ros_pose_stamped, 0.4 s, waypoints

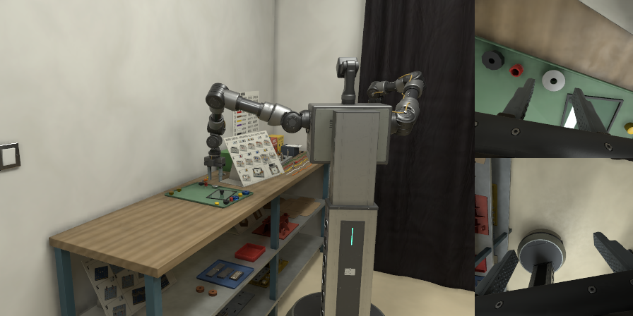R 568 -274 256, 0 0 -100, 0 -100 0, 110. L 252 658 59, 0 0 -100, -38 -92 0, 55. Base. Camera -1830 400 612, 98 6 -20, 6 -100 0
right_pose: {position: {x: 0.5683, y: -0.2739, z: 0.2562}, orientation: {x: 1.000, y: 0.000, z: 0.000, w: 0.000}}
right_gripper: {position: 0.1100}
left_pose: {position: {x: 0.2517, y: 0.6584, z: 0.0590}, orientation: {x: 0.981, y: -0.194, z: -0.001, w: 0.002}}
left_gripper: {position: 0.0545}
base: {forward: 0.0000, left: 0.0000, turn_left: 0.000}

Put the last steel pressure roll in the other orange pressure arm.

right_pose: {position: {x: 0.5683, y: -0.2745, z: 0.2560}, orientation: {x: 1.000, y: 0.000, z: 0.000, w: 0.000}}
left_pose: {position: {x: 0.2503, y: 0.6586, z: 0.0182}, orientation: {x: 0.981, y: -0.194, z: -0.001, w: 0.000}}
base: {forward: -0.0001, left: 0.0000, turn_left: 0.000}
